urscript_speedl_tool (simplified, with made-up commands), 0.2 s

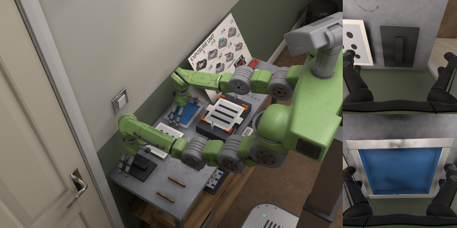R -48 1550 1321, 1 100 -1, -54 0 -84, 126, tips 18 -96 131, 18 96 133, -18 96 133, -18 -96 133. L -264 1487 1006, 0 100 1, -56 1 -83, 126, tips 18 96 131, 18 -97 132, -18 -97 132, -18 96 132. Base. Camera 1562, -6 76 65, 100 7 0

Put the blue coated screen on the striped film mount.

right: speedl(in_tool([0.002, -0.001, 0.030, 0.00, 0.00, 0.00]), a=5)
right: rq_move(0)
right: set_thumb([0.000, 0.000, 0.000])
right: set_index([0.000, 0.000, 0.000])
right: set_middle([0.000, 0.000, 0.000])
right: set_ring([0.000, 0.000, 0.000])
left: speedl(in_tool([0.000, 0.000, 0.000, 0.00, 0.00, 0.00]), a=5)
left: rq_move(0)
left: set_thumb([0.000, 0.000, 0.000])
left: set_index([0.000, 0.000, 0.000])
left: set_middle([0.000, 0.000, 0.000])
left: set_ring([0.000, 0.000, 0.000])
set_base([0.000, 0.000, 0.00])
